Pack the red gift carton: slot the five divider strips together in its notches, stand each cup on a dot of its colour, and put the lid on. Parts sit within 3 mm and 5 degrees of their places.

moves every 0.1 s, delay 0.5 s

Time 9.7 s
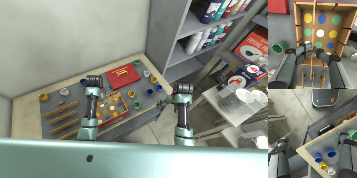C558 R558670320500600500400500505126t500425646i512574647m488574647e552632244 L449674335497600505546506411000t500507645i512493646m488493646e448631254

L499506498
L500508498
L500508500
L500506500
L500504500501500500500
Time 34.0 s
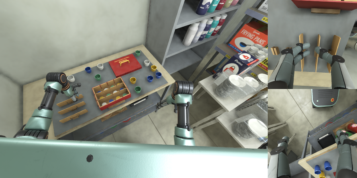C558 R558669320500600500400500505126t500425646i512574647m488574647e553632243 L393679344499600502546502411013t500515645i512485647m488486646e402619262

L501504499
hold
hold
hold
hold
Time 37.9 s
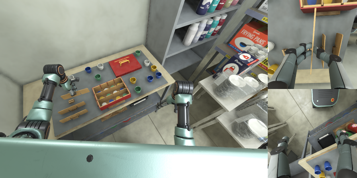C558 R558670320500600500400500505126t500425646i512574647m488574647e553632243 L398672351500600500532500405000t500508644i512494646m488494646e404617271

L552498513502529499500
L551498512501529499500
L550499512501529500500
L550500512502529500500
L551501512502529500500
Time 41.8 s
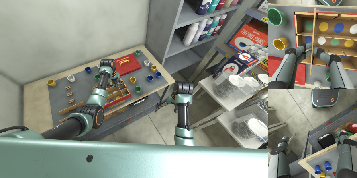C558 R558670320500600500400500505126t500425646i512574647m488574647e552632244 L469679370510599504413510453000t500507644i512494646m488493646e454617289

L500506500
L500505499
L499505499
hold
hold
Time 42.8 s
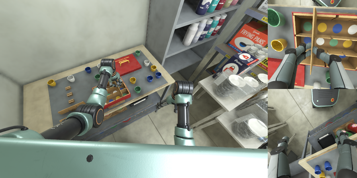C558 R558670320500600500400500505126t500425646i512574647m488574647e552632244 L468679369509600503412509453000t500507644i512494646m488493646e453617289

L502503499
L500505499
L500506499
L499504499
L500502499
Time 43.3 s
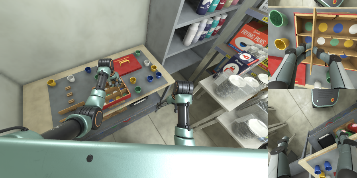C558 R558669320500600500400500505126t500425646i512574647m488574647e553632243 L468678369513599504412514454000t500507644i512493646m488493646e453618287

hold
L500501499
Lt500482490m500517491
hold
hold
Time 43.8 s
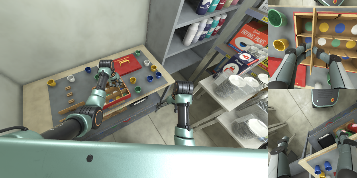C558 R558670320500600500400500505126t500425646i512574647m488574647e553632243 L469680369513599505412514454000t500507644i512493646m488493646e452618287

L500502498501500499500
L500503499501500497500
L500503499
hold
hold
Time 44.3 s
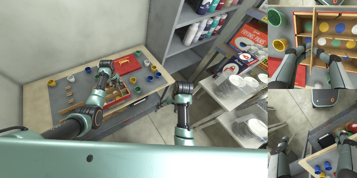C558 R558670320500600500400500505126t500425646i512574647m488574647e553632243 L469680369513599505412514454000t500507644i512493646m488493646e452618287

hold
L500499499502500498500
L499497500503500496500
L499498499504500498500
L500499499504499500500
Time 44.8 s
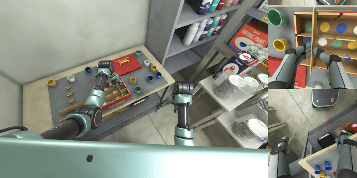C558 R558670320500600500400500505126t500425646i512574647m488574647e553632243 L469681370516599505413516454000t500507644i512493646m488493646e452618287

L501500498
L501500499
hold
hold
L500502498502501500500
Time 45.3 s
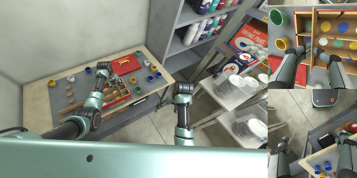C558 R558670320500600500400500505126t500425646i512574647m488574647e553632243 L469681370519598508413520455000t500507644i512493646m488493646e450619285

L500505498503501500500
L500511498t500482491i500518491
L500515498
L499517499
L499518500
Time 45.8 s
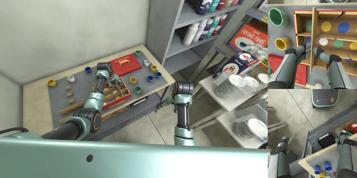C558 R558670320500600500400500505126t500425646i512574647m488574647e553632243 L469681370518598510413521454000t500507644i512493646m488493646e451620284

L499518500
L500514499
L500510499
L500507498
L500505498
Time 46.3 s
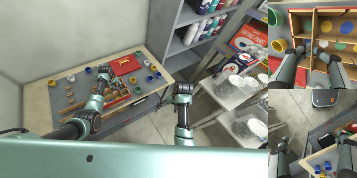C558 R558670320500600500400500505126t500425646i512574647m488574647e552632244 L469686370518597513413522456000t500507644i512493646m488493645e450621284

hold
hold
hold
L500500500500500500500
hold
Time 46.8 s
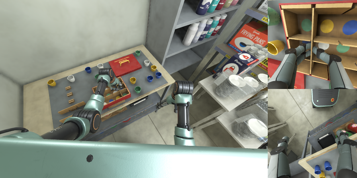C558 R558669320500600500400500505126t500425646i512574647m488574647e553632244 L469692370518597513413522456000t500507644i512494646m488493646e450620285

hold
hold
L500499499
hold
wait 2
L500499499
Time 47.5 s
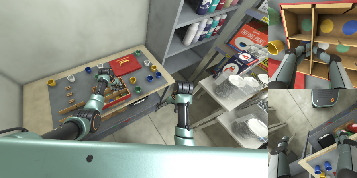C558 R558669320500600500400500505126t500425646i512574647m488574647e553632244 L468692370518597513413522456000t500508644i512494646m488493646e450620284

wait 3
Lt500486493i500515493m500514493
Lt500494498i500506498m500506498
Lt500501500i500499500m500499500
Lt500502500i500498500m500498500
Lt500503499i500497499m500497499
Lt500504500i500496500m500496500
Li500497500m500497500
Li500496500m500497500
L500498498t500502501i500497500m500498500
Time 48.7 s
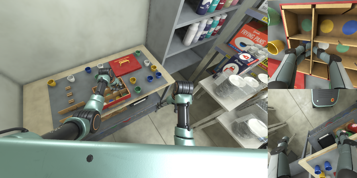C558 R558670320500600500400500505126t500425646i512574647m488574647e553632243 L468691369518597513413522456000t500509645i512493647m488492646e450620284

L500492498t500502501i500497500m500498501
L499485497m500498501
L489477493
L477472488500499500500t500501500
L464476483499494500500
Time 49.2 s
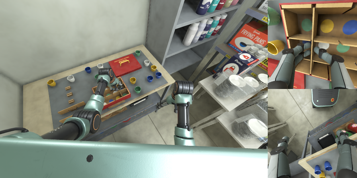C558 R558670320500600500400500505126t500425646i512574647m488574647e553632243 L468692369518597513413522456008t500513644i512488646m488488646e450620284

L456486478497486500500
L453493476496479501500
L452496477495474501500
L452498477495471501500
L452499477495470501500
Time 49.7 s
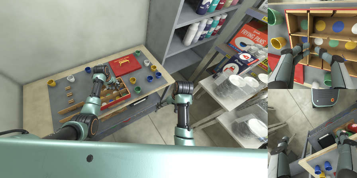C558 R558670320500600500400500505126t500425646i512574647m488574647e552632243 L462681366518597513414522454012t500515645i512485647m488486647e447623279

L453500476495471501500
L454499476496472501500
L453499476496471501500
L452499477495470501500
L453500477495471501500
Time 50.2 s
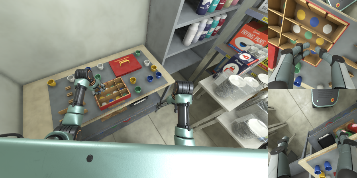C558 R558670320500600500400500505126t500425646i512574647m488574647e553632243 L437679354511599512442516420013t500515645i512485647m488486647e430627269

L453500477495471501500
L453501477495471501500
L454503478496471501500
L463506481496475501500
L472508485497481501500
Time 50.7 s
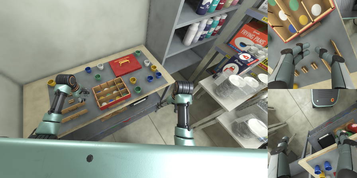C558 R558669320500600500400500505126t500425646i512574647m488574647e553632243 L411679342504600508491508401013t500515645i512485647m488486647e409624259

L485509491498489501500
L496508496
L501504499500499500500
hold
hold
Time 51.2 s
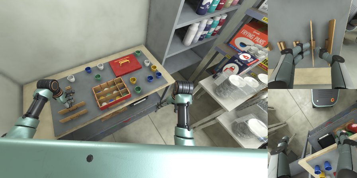C558 R559669320500600500400500505126t500425646i512574647m488574647e553632244 L388681332500600500540500408013t500515645i512485647m488486647e392614252

L501499499
hold
L501503500501500500500
L502508500
L502512500
L501513500
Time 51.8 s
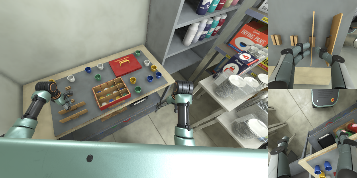C558 R558670320500600500400500505126t500425646i512574647m488574647e553632243 L385684330500600499546499411013t500515645i512485647m488486647e391614252

L501511499
L501509498
hold
L501501499
hold
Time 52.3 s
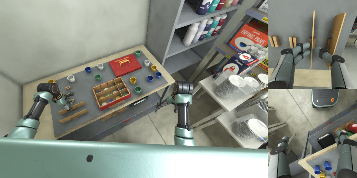C558 R558670320500600500400500505126t500425646i512574647m488574647e553632243 L385688330500600500546500411013t500515645i512485647m488486647e393615252

hold
hold
hold
L501498499
L502498499
hold
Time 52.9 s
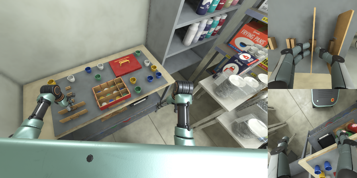C558 R558670320500600500400500505126t500425646i512574647m488574647e553632243 L385692330500600500546500411013t500515645i512485647m488486647e395617253

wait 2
Lt500496500i500505500m500505500
hold
Lt500496500i500505500m500505500
Lt500496500i500505500m500506500
Lt500496500i500505500m500505500
Lt500496500i500505500m500505500
Lt500497498i500503498m500504498
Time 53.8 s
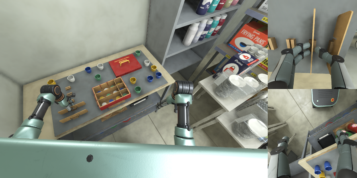C558 R558670320500600500400500505126t500425646i512574647m488574647e553632243 L386692330500600500546500411011t500515645i512486647m488486647e395617253

Lt500488494i500509495m500510495
Lt500480489i500515492m500516491
Lt500479488i500516492m500517491
L501496499t500479488m500518491
L501489499i500516492
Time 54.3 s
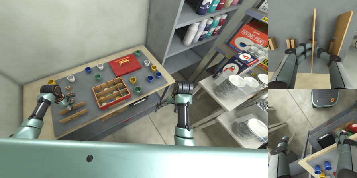C558 R558670320500600500400500505126t500425646i512574647m488574647e553632243 L385692331500600500546500411000t500510646i512493647m488493648e395617253

L501479499
L501469499
L507464501
L518467507
L528475512500503500500
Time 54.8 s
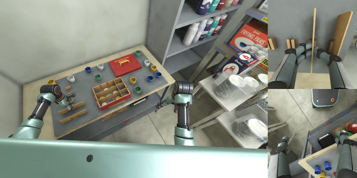C558 R558670320500600500400500505126t500425646i512574647m488574647e553632243 L386691330500600500546500411000t500508644i512494646m488494646e395617253

L535483516500510500500
L539489517501518500500
L540493517501524499500
L539496516501528499500
L539497516501529500500
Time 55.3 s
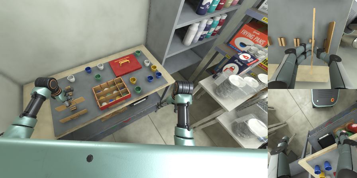C558 R559669320500600500400500505126t500425646i512574647m488574647e553632244 L391676333500600500546500411000t500508644i512494646m488494646e390613253

L540498517502530500500
L540499517502530500500
L539500516501529500500
L539499517501529500500
L538499517502529499500
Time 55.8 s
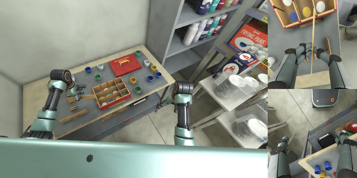C558 R558670320500600500400500505126t500425646i512574647m488574647e553632243 L411672342501600502508501400000t500508644i512494646m488494646e405621261

L539499517502529499500
L539500517502530500500
L539500517501529500500
L536501515501527500500
L531502513501522500500
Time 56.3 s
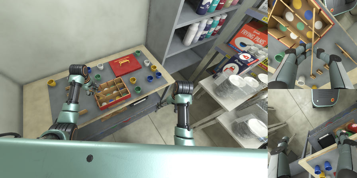C558 R558670320500600500400500505126t500425646i512574647m488574647e553632243 L431672352503600503455504411000t500508644i512494646m488494646e426626270

L523505509501516500500
L511507504
L502506500501502499500
hold
L499500498
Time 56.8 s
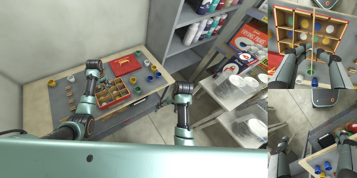C558 R558670320500600500400500505126t500425646i512574647m488574647e552632243 L450672360505600503419505442000t500508644i512494646m488494646e443623279

hold
hold
hold
hold
L499499499
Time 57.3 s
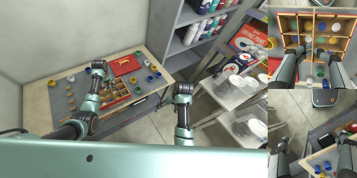C558 R558670320500600500400500505126t500425646i512574647m488574647e553632243 L456675363506600503411507455000t500508644i512494646m488494646e448622281

L498500499
hold
L500499499
hold
hold
L500501498500500499500
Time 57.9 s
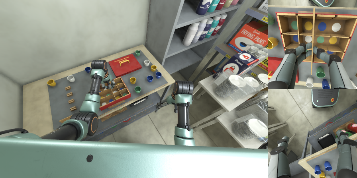C558 R558670320500600500400500505126t500425646i512574647m488574647e553632243 L456675363506600503411507455000t500508644i512494646m488494646e447622281

L499504498501500497500
L499506498
L499507498
L500507499
L500506499
L500504500
hold
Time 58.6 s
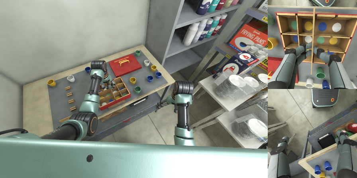C558 R558670320500600500400500505126t500425646i512574647m488574647e552632243 L456677362508600503411509455000t500508644i512494646m488494646e446622281

hold
L500501499
hold
hold
L499505498501500498500t500480489m500519490
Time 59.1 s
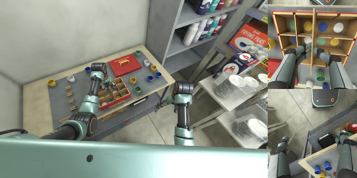C558 R558670320500600500400500505126t500425646i512574647m488574647e552632243 L456680363508600504411509455000t500508644i512494646m488494646e446623281

L499509497501500497500
L499513498
L499516499
L499517500
L499520500m500517491
L499524500
L499527500
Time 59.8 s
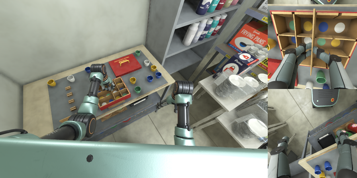C558 R558670320500600500400500505126t500425646i512574647m488574647e552632243 L455682362510599505411511455000t500508644i512494646m488494646e445623280

L500527500
L500523500
hold
hold
hold
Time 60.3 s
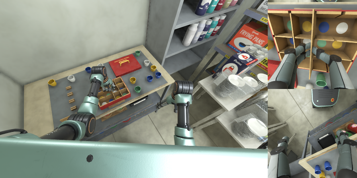C558 R558670321500600500400500505126t500425646i512574647m488574647e552632246 L455686365511599506411513455000t500506642i512493646m488493646e444623283

hold
L501509500
L501501500
L501501500
hold
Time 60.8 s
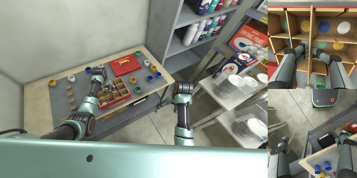C558 R558669321500600500400500505126t500425646i512574647m488574647e552632246 L455689365511599506412513455000t500505641i512492646m488492646e444623284

hold
hold
L500499499
hold
hold
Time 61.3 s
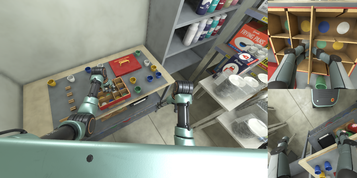C558 R558669320500600500400500505126t500425646i512574647m488574647e553632244 L455688363511599505412512455000t500505642i512492646m488492646e444623281

hold
L500499499
hold
L500499499
hold
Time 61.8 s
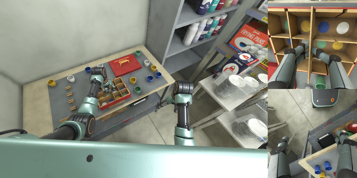C558 R558669320500600500400500505126t500425646i512574647m488574647e553632243 L455688362511599505412512455000t500505642i512491647m488492647e444623280

Lt500484492m500519491
Lt500492496i500509496m500510496
Lt500501500i500499500m500500499
Lt500502500i500498500m500499500
Lt500503500i500498500m500498500
Lt500503500i500497500m500497500
Lt500503500m500497500
Li500496500m500496500
Lt500504501i500498499
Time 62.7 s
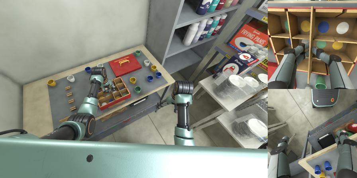C558 R558669320500600500400500505126t500425646i512574647m488574647e553632243 L455688362511599505412512455000t500506643i512490647m488490647e444623280

Lt500504502m500499499
Lt500504502
L501495499t500503502
L501489500
L501483500
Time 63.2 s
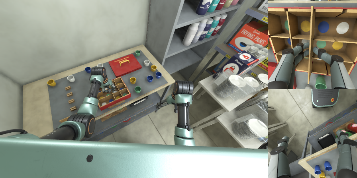C558 R558670320500600500400500505126t500425646i512574647m488574647e553632243 L455688362511599505412512455006t500510643i512486647m488487647e444623280

L501479499t500501500
L501478499
L500477499
L503479501499500502500
L509484504498500505500
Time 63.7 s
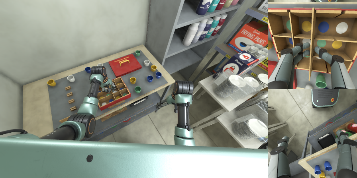C558 R558670320500600500400500505126t500425646i512574647m488574647e553632243 L455686362511599505412512455012t500515645i512485646m488486646e444623280

L512492506497500507500
L511499506496500507500
L508502504497500506500
L504502501
L500501498
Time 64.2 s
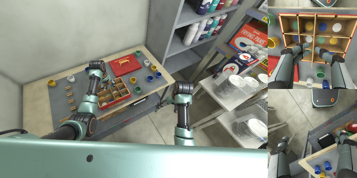C558 R558669320500600500400500505126t500425646i512574647m488574647e553632243 L456674363509600504411510455013t500516645i512485646m488486646e446623281

L499500498
hold
hold
L498499501
L491499507
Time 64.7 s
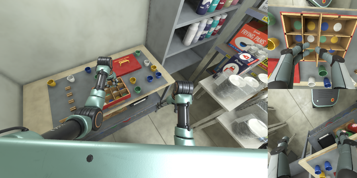C558 R558670320500600500400500505126t500425646i512574647m488574647e552632243 L460674365500600499411499454013t500516645i512485646m488486646e452618286

L483499514
L477500519
L476503519
L482509514501499500500
L490514508
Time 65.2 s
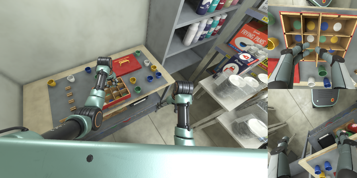C558 R558670320500600500400500505126t500425646i512574647m488574647e552632243 L459674365500600499411500454013t500516645i512485646m488486646e452618286

L496515503
L499512500
L500509498
L500505499
L500502499
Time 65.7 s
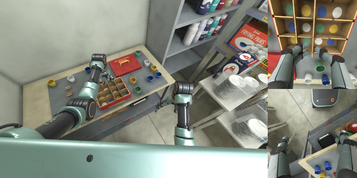C558 R558670320500600500400500505126t500425646i512574647m488574647e553632243 L450677374500600500411500454013t500516645i512485646m488486646e445613294

L500500499
hold
hold
Lt500496500i500504500m500503500
Lt500495500i500505500m500504500
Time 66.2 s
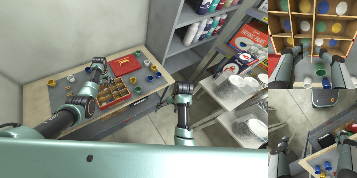C558 R558670320500600500400500505126t500425646i512574647m488574647e553632243 L449683375500600500411500454013t500516645i512485646m488486646e445611297

hold
Lt500495500i500505500m500504500
Lt500495500i500505500m500504500
Lt500495500i500505500m500504500
Lt500501500i500500499m500504500
Lt500495498i500504498m500503499
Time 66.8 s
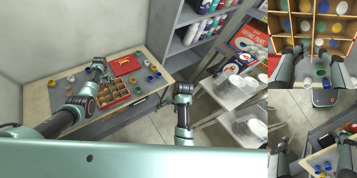C558 R558670320500600500400500505126t500425646i512574647m488574647e553632243 L449683375500600500411500454008t500513645i512488647m488488646e445611297

Lt500486493i500511495m500509496
Lt500478487i500517492m500514492
Lt500477487i500518492m500516492
Lm500516492
hold
